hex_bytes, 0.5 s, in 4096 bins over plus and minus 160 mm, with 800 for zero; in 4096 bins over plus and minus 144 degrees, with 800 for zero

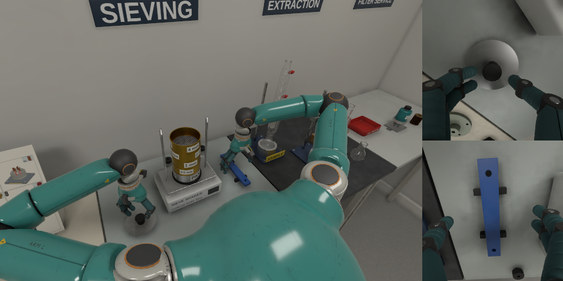R 135 664 673, -1 100 1, -88 0 -47, 116, tips 0 -67 146, 12 65 147, -12 66 147. L -217 665 432, 1 100 0, 95 -1 -30, 45, tips 0 32 145, 12 -30 146, -12 -30 146. Base. Camera 729, 2 63 78, 100 -4 0

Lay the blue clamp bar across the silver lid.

8008008008008008001578008008008008008008008008007F87F59317FA805800A4B800800800800800800800800800800800800
